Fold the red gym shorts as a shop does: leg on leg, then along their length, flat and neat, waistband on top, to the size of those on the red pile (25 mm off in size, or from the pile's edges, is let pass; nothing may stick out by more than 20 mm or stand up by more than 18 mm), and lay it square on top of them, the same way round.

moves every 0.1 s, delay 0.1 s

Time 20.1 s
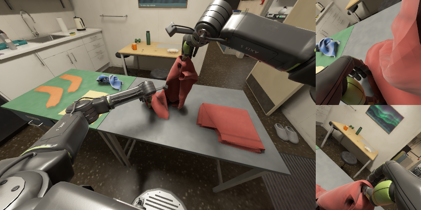C545 R532548367500594533501467594000t518547621i519561626m504557625r487551621l472553609e587527277 L483628377500600500535500406050t515485624i521421625m504420625r488420622l473418610e425580313 E515544

hold
hold
L500500498
L500502498
L500504499
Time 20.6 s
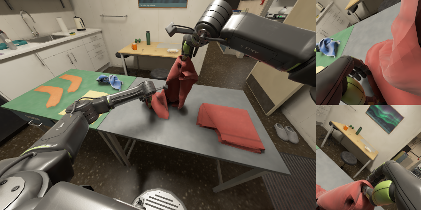C545 R532548367500594533501467594000t518547621i519561626m504557625r487551621l472553609e587527277 L483628377500600500535500406050t515485624i521421625m504420625r488420622l473418610e425580313 E515544

L500504499
L500504499
L500504499
L501505499
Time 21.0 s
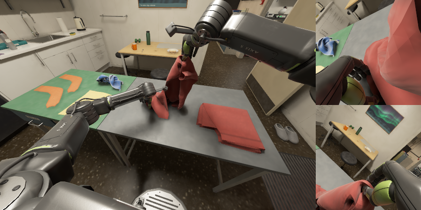C545 R532548367500594533501467594000t518547621i519561626m504557625r487551621l472553609e587527277 L483630377500600500535500406050t515485624i521421625m504420625r488420622l473418610e425581312 E515544

L501505499
L500504499
L500498499i500499500
hold
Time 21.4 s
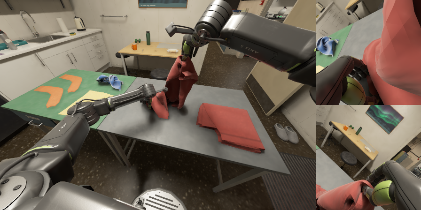C545 R532548367500594534501466594000t518547621i519561626m504557625r487551621l472553609e587527277 L483632378500600501535501406050t515485624i521421625m504421625r488420622l473418610e426582312 E515544

hold
hold
L500499498i501499501
hold
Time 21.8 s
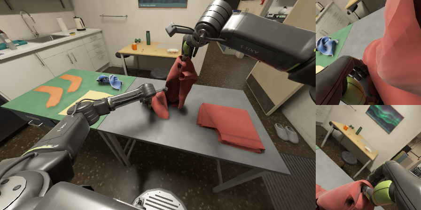C545 R532548367500594533501467594000t518547621i519561626m504557625r487551621l472553609e587527277 L483631378500600501535501406050t515486624i521421625m504420625r488420622l473418610e426582312 E515544

hold
Li500499500
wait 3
L501500499
L501501499
Li500498500
L500502499
hold
L500502498499500500500t500498500i500501500m500503500r500502500l500502500
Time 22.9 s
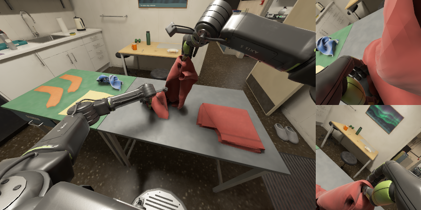C545 R532548368500594534501466594000t518547621i519561626m504557625r487551621l472553609e587527277 L483632378500600501535501406050t515486624i521421625m504420625r488420622l473418610e426582312 E515544

Lt501492500i500504500m500502500r500506500l500506500
Lt501482497i500509499m500505499
Lt502477495i500513498m500506498r500505500l500505500
L500503498t501484496i500512498m500506499r500505500l500504500
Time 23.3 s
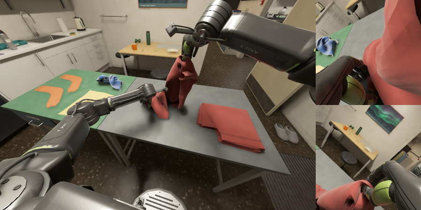C545 R532548368500594533501467594000t518547621i519561626m504557625r487551621l472553609e587527277 L483632378500600501535501406034t516474623i521425625m504424625r488425622l473424610e426582312 E515544

Lt500494499m500505500r500506500l500505500
Lt499502502i500503501r500506500l500506500
Lt499505503
Li500502501m500502501r500504500l500504500
